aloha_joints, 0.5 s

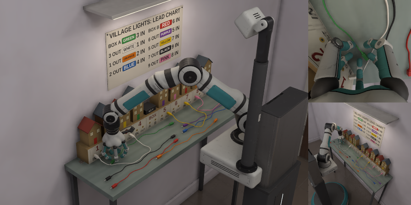R joints -41 45 83 -8 55 -61, 537 382 888, 4 -12 -99, -28 95 -12, 45, tips 0 -30 146, 28 -9 146, 18 25 147, -18 24 146, -26 -9 146. Torso joints 667. Base. Camera -800 1597 2229, 58 -64 -50, -74 -67 1
[-0.719, 0.781, 1.449, -0.136, 0.961, -1.058, 0.28, 0.000, -0.030, 0.146, 0.028, -0.009, 0.146, 0.018, 0.025, 0.147, -0.018, 0.024, 0.146, -0.026, -0.009, 0.146, 0.667, 0.000, 0.000, 0.000]

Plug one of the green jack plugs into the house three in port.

[-0.719, 0.791, 1.459, -0.140, 0.939, -1.072, 0.24, 0.000, -0.027, 0.147, 0.025, -0.008, 0.147, 0.016, 0.022, 0.147, -0.016, 0.022, 0.147, -0.026, -0.009, 0.146, 0.666, 0.000, 0.000, 0.000]
